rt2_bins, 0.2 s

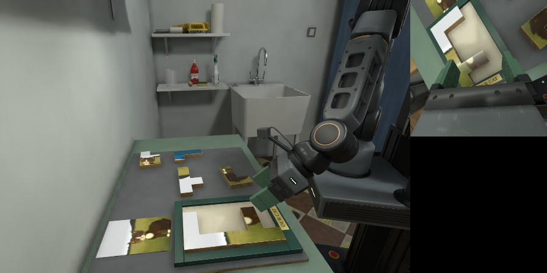R 361 320 97, 69 0 -72, -7 -99 -8, 86. Camera 398 766 417, 19 -90 -39, -98 -20 -1

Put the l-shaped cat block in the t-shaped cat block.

0 134 111 128 130 129 99 14
